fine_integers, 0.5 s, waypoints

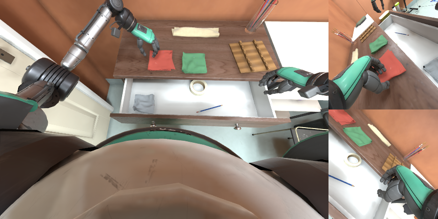R 374 -393 231, 5 2 -100, 96 28 5, 22, tips 15 28 124, 21 65 125, 4 65 125, -12 66 122, -27 68 109. L 544 133 199, -1 -1 -100, -4 100 -1, 30, tips 15 -24 124, 21 -69 125, 4 -70 125, -12 -70 121, -28 -71 109. Base. Head 6 66. Camera 93 6 641, 33 4 -94, 10 -100 -1
37449,-39293,23056,18627,24934,663,2242,1499,2782,12417,2102,6516,12501,421,6530,12532,-1215,6574,12196,-2722,6790,10916,54367,13281,19935,647,-31316,112,2997,1512,-2444,12405,2134,-6922,12515,371,-6960,12518,-1225,-6960,12128,-2765,-7147,10926,0,0,0,988,11492

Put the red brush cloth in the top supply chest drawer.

37443,-39298,23049,18629,24935,663,2264,1483,2829,12449,2097,6578,12522,424,6598,12500,-1284,6529,12181,-2718,6807,10918,54376,13205,16844,802,-31404,-41,3000,1527,-2436,12403,2132,-6928,12513,374,-6967,12515,-1222,-6966,12125,-2761,-7165,10927,7,12,2,993,11490
